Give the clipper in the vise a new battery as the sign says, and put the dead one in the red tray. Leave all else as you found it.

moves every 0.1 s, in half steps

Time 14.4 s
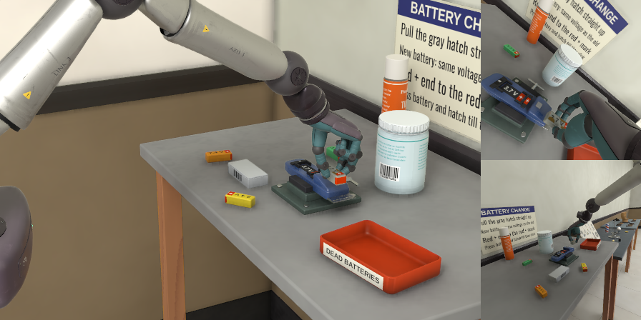C522 R541639591500600500590500544017t515532624i523564625m505564625r490543556l478542551e451544539

R540502350
R542500351
R540502350t502524491m500488495
R541506352
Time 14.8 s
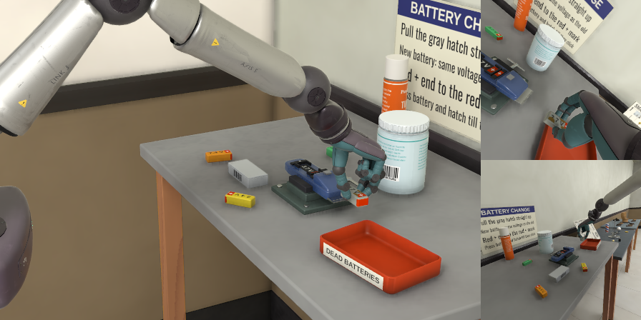C522 R548640568500600500590500544017t515532624i523564625m505564625r490543556l478542551e455543522

R540516358
R531528388
R521534422
R509528457
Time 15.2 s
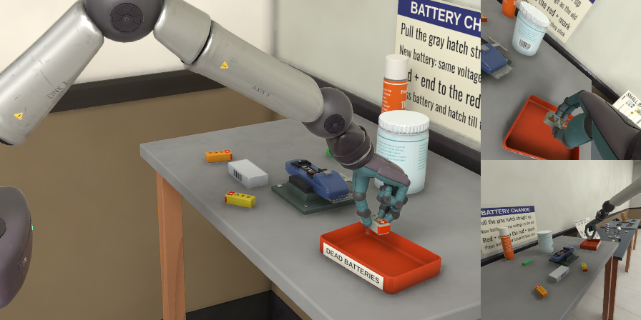C522 R554644549500600500590500544017t515532624i523564625m506564625r490543556l478542551e459546509

hold
hold
hold
hold
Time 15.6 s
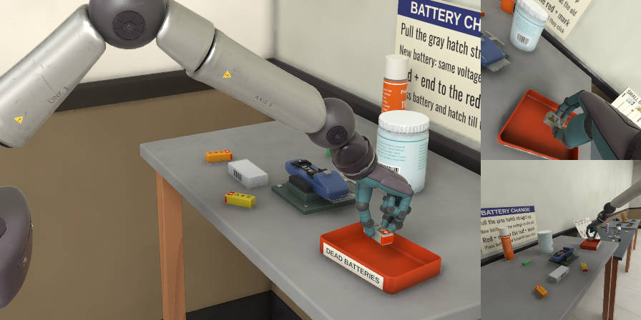C522 R554646547500600500590500544017t515532624i523564625m506564625r490543556l478542551e460547507

R498508499
R498520499
R498540499
R498554499
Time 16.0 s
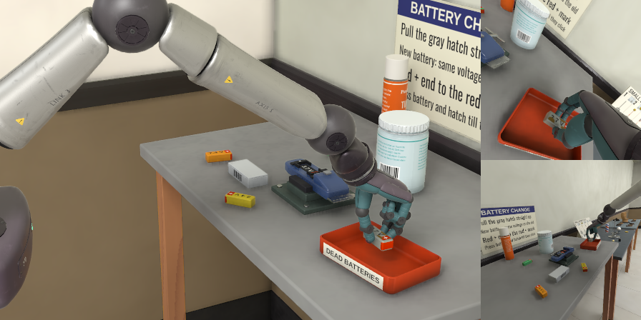C522 R554650547500600500590500544017t515532624i523564625m506564625r490543556l478542551e461548508

R498554499
R498542499t501518494i499491498m500491497
R498528499t500506498i500497499m500497499
R497516498t500499500i500501500m500501500
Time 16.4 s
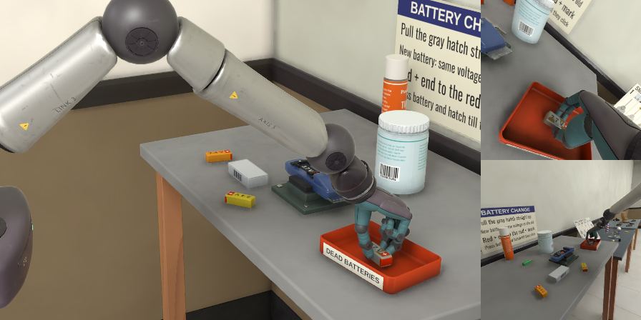C522 R554656547500600500590500544018t515531624i523564625m506564625r490543556l478542551e464552508

Rt500497500i500503500m500503500
Rt500495500i500505500m500505500
R499500497t500492500i500507500m500506500r500500503l500498504
Rt500494500i500504500m500503500r500499504l500499503
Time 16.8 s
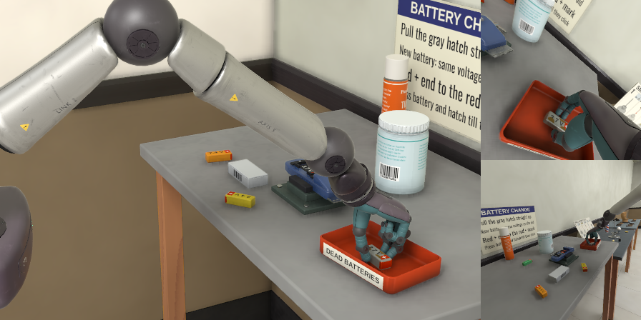C522 R554657547500600500590500544031t515525624i523571625m506570625r490542557l478541552e464553507

Rt500497500i500501500r500498507l501498506
R498498499r500499504l501499504
Rr500501504l500500503
Rr500500502l500500502
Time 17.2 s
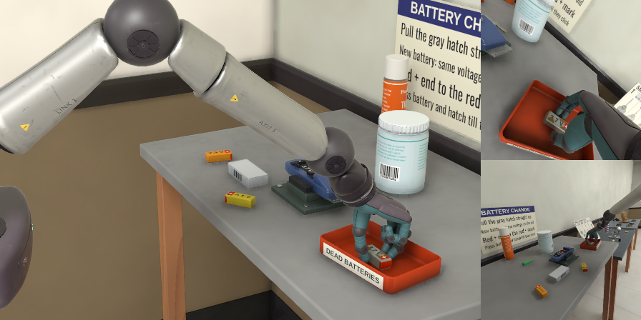C522 R554657547500600500590500544032t515523624i523570625m506570625r490542563l478540557e464553507

R497498501r500500502
hold
Rr500499501l501500501
Rr500499501
R498498499
Rr500500501l500500501
Rr500500501
hold
R498488499
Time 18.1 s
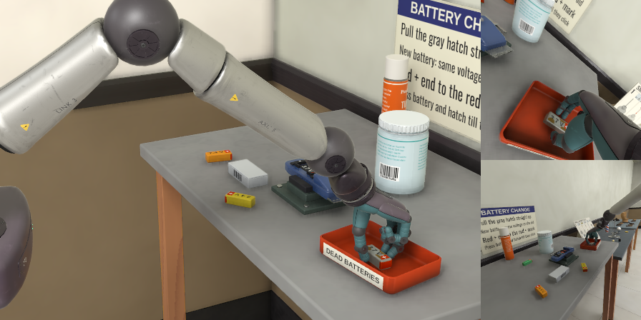C522 R554657547500600500590500544032t515523624i523570625m506570625r490540566l479539560e464553508

R498468499
R494442510t500498500i500502500m501502500
R489418531
R479416562
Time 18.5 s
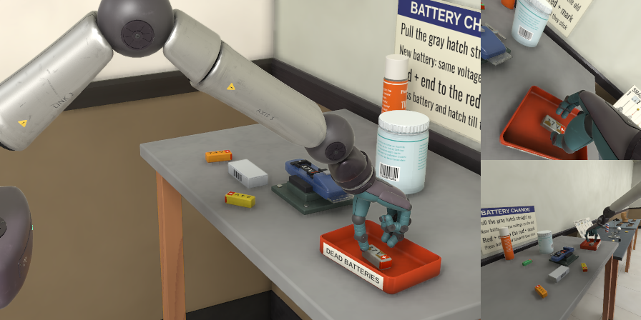C522 R554651548500600500590500544034t514522624i523572625m506571625r490540566l479539560e462549509

R470434598m500501500
R461458625
R457476640500502500500
R456484646
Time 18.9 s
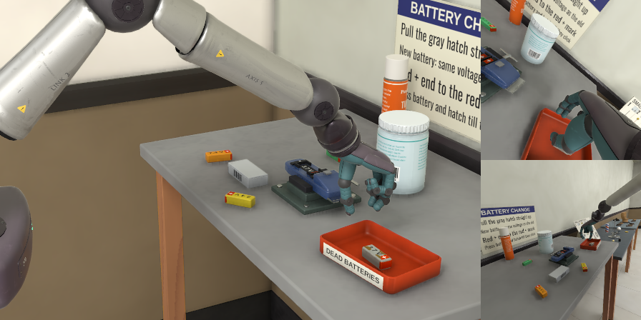C522 R549642566500600500590500544036t514521624i523572625m507572625r490540566l479539560e456544521

R456488646
R456488646
R454490645
R454490645500502500500
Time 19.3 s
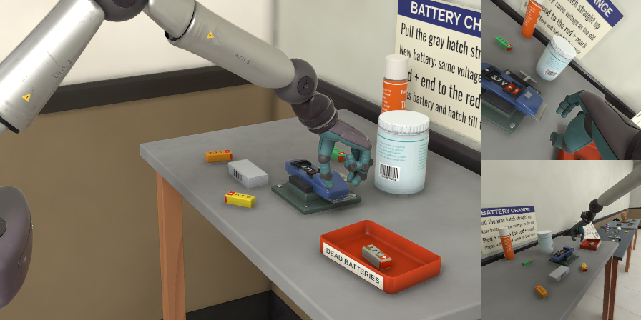C522 R543641589500600500590500543036t514521624i523572625m507572625r490540566l479539560e452544538

R456490646
R456490646
R455490647
R454492645
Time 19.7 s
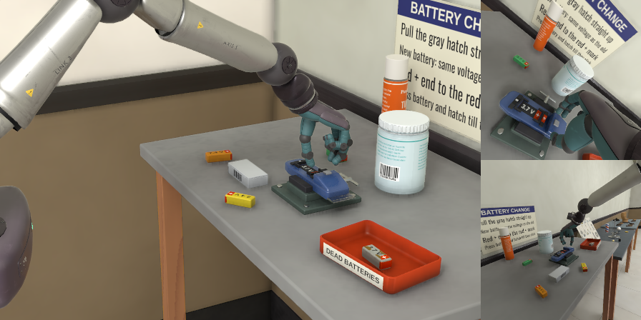C522 R536639612499600500590500543036t514521624i523572625m507572625r490540566l479539560e446548553

R454500645
R459510624500502500500
R468524593
R481528556
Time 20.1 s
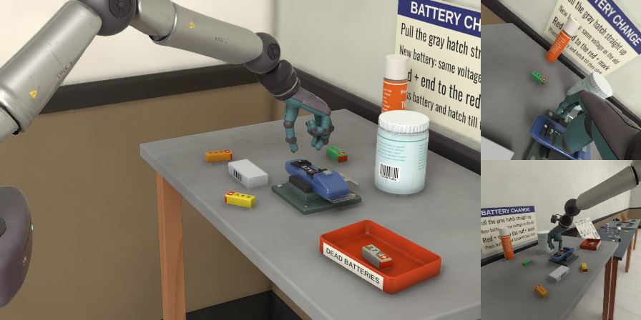C522 R530641633499600500591501542036t514521624i523572625m507572625r490540566l479539560e443556565

R489520526
R495508509501500498500
hold
hold
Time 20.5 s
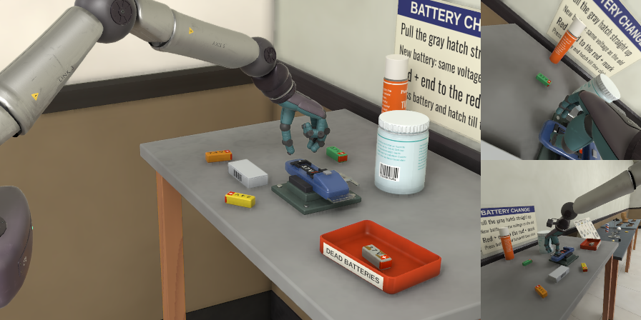C522 R529643637500600500591500542036t514521624i523572625m507572625r490540566l479539560e442559568

hold
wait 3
R499498495
hold
hold
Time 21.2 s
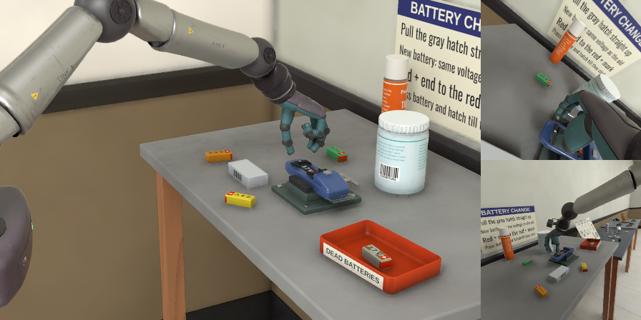C522 R529643636500600500591500542036t514521624i523572625m507572625r490540566l479539560e442559568

hold
hold
B503503500
B510511500
B521522500
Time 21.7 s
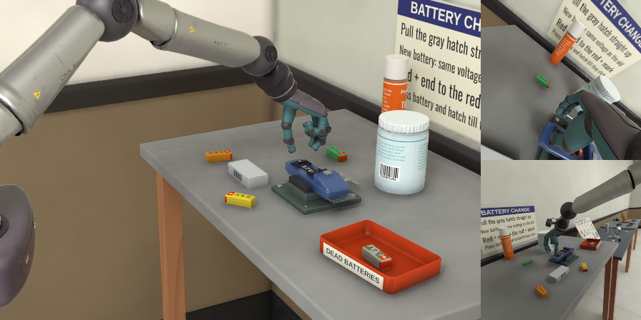C522 R530643639500600501591500542036t514521624i523572625m507572625r490540566l479539560e443559570

B531532500
B538539499
B541542499
B540541499
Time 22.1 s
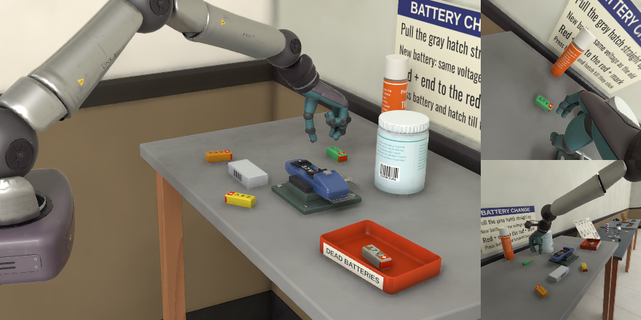C522 R544644658500600500591500542036t514521624i523572625m507572625r490540566l479539560e456559587

B535536500
B527528500
B517517500
hold
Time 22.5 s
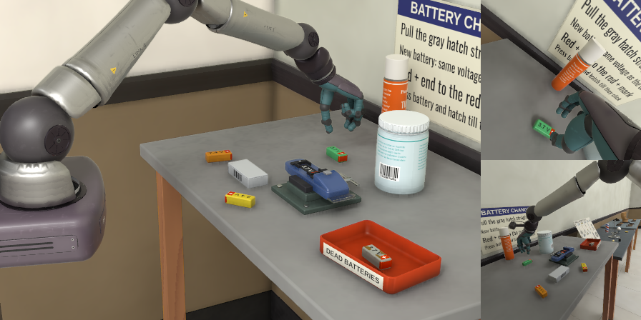C522 R553644670500600500591500542036t514521624i523572625m507572625r490540566l479539560e465558601

hold
hold
hold
hold
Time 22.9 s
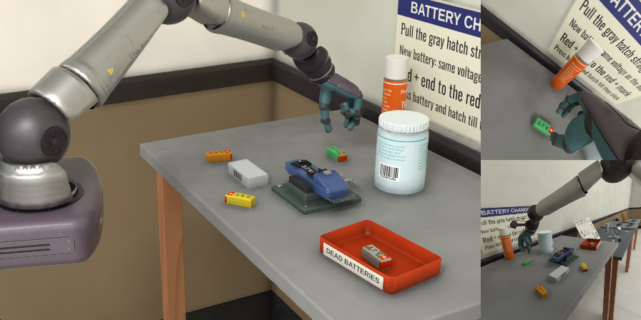C522 R552643669500600500591500542036t514521624i523572625m507572625r490540566l479539560e465559601

hold
hold
hold
R496510500
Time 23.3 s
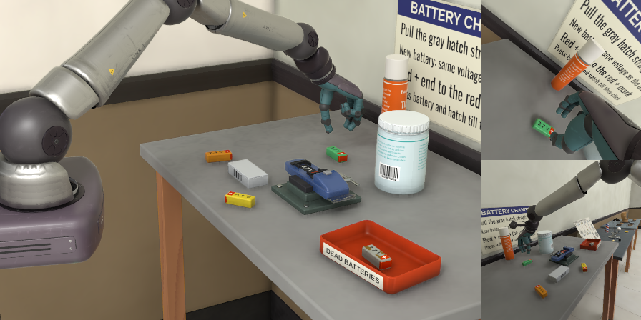C522 R552643669500600500591500542036t514521624i523572625m507572625r490540566l479539560e465559601

R495526501
R494552503
R492570502500498500500
R493570500
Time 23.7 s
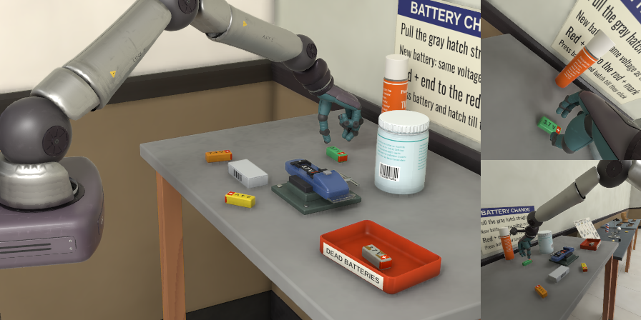C522 R551651670500600500591500542036t514521624i523572625m507572625r490540566l479539560e466562603

R497558498t501505500i500496500m500495500
R498536496
R498522496i500496500m500495500
Rt500504500i500496500m500495500
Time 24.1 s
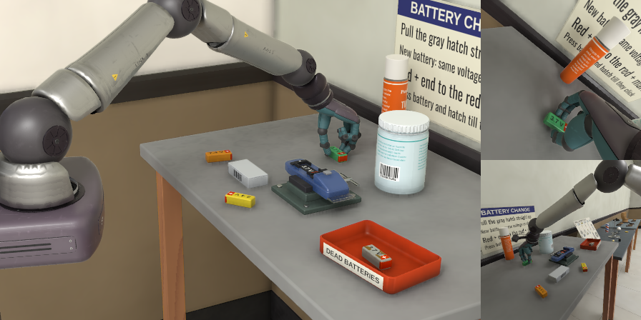C522 R551658670500600500591500542027t515526624i523568625m506567625r490540566l479539560e467566604

Rt500504500i500496500m500495500
Ri500496500m500495500
Rt500504500i500496500m500494500
Rt500499500i500496500m500499500
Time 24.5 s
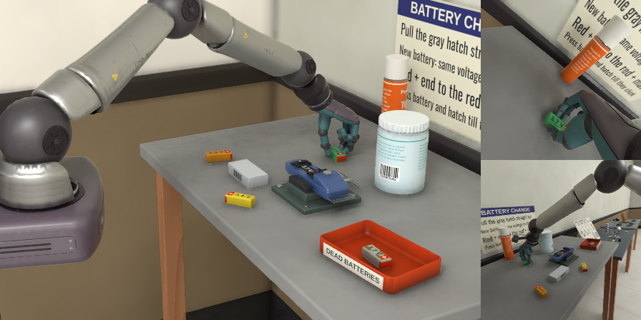C522 R551658670500600500591500542020t515528625i523564625m507563626r490540566l479539560e467566604

R499496497i500498500
R499482497t501511497i500497499m499495497r500500499l500500499
R499468497t502522493i499493497m499489495r500500497l500500497
R498452499t503529490i498489496m499486494l501500497
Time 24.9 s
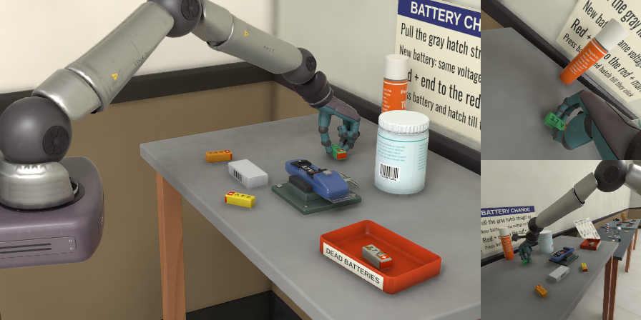C522 R551656670500600500591500542018t516530624i523563625m506562625r490540564l478539558e467565604

R497450498t502526490i498488496r500500497
R497462498r500500497l501501498
Rl501501498
R499490497r500500497l500500498
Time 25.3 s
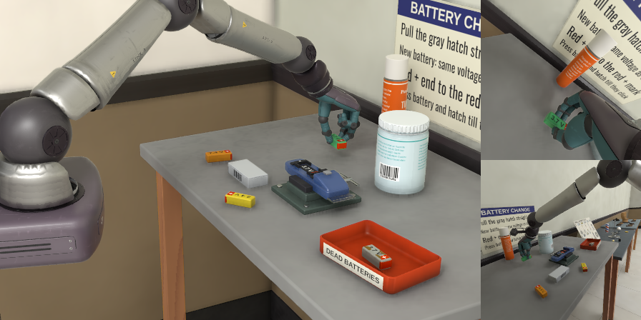C522 R551651670500600500591500542017t516531624i523563625m506562625r490540561l479540555e466562603

Ri499487496r500500497l500500498
hold
Rr500501497l500501498
R496496495
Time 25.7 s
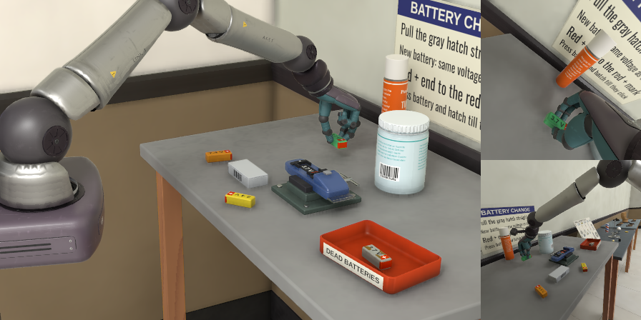C522 R551650670500600500591500542017t516531624i524563625m506562625r490541558l479541553e466562603

R491492483
R484488468t501525491r500501499l500501498
R475478441500498500500
R465468414500496500500
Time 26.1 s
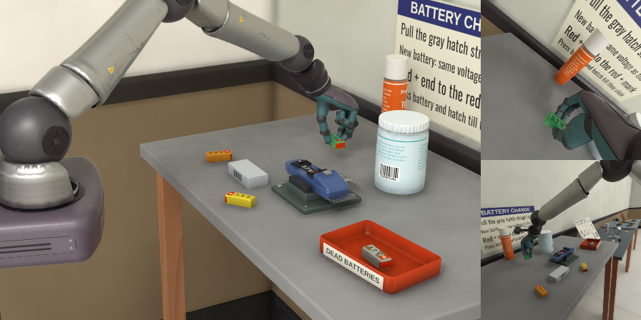C522 R549649665500600500590500543017t515531624i524563625m506562625r490542557l478542551e464558601

R455460395500494500500r499501499
R450458384500494500500
R447458381500494500500
R448458379500494500500
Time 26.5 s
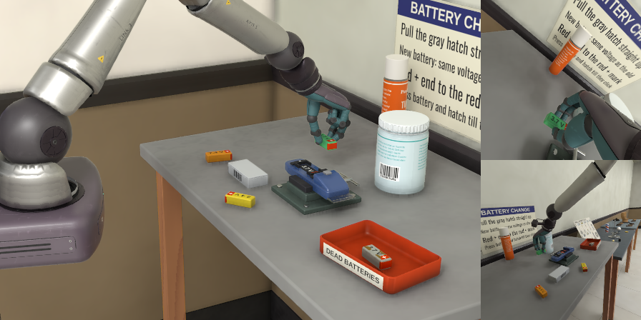C522 R542642648500600501589500546017t515531624i524563625m506562625r490542556l478542551e460543590

R448460379500492500500
R447466381
R453484391499492502500
R460506407
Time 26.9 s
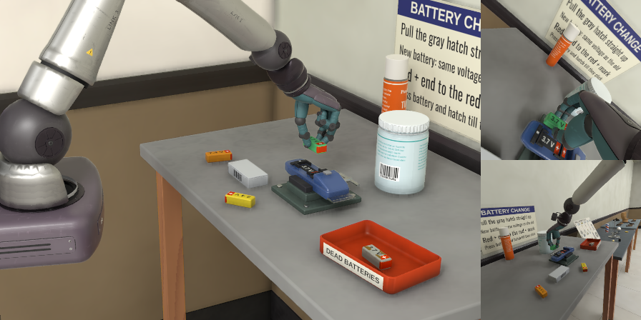C522 R534638630500600501587499549017t515531624i524563625m506562625r490542556l478542551e455531576

R472526437499494502500
R484534465
R492526486
hold
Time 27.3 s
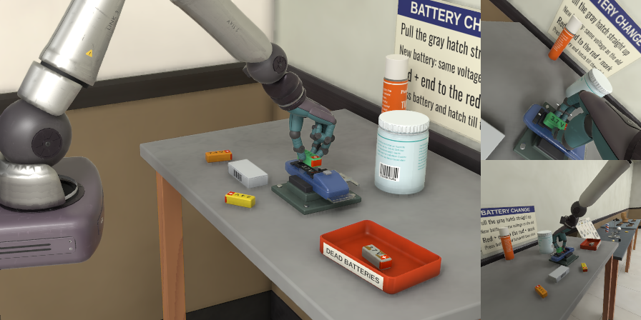C522 R532643624500600500586500551017t515531624i524563625m506562625r490542556l478542551e456530571

R498504496
hold
hold
hold
R500500500500506500500
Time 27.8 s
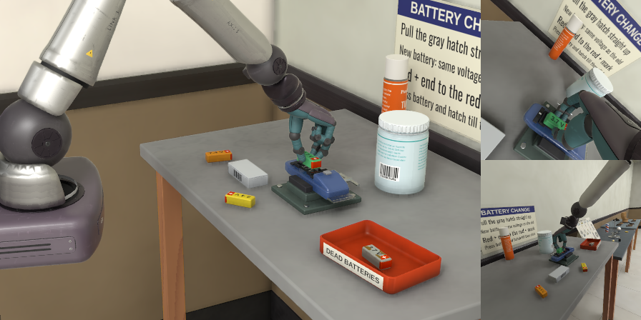C522 R532643624500600500586500551017t515531624i524563625m506562625r490542556l478542551e456530572

R501500503500508500500
R501506503500508500500
R500510500
R499514497
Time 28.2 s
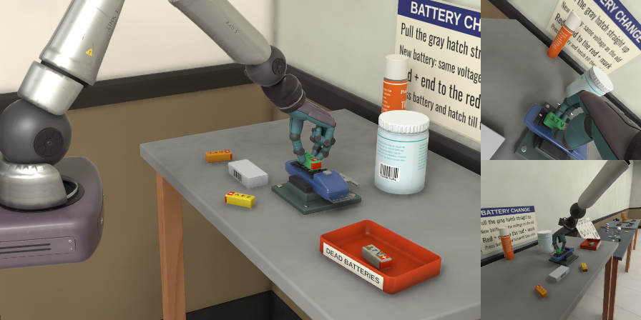C522 R532644624500600500588500547017t515531624i524563625m506562625r490542556l478542551e455531575

R498514496t502519494i498491497m500490496
R497512498t501507498i499497499m500496499
Rt500499500i500501500m500501500
Rt500497500i501503500m500503500
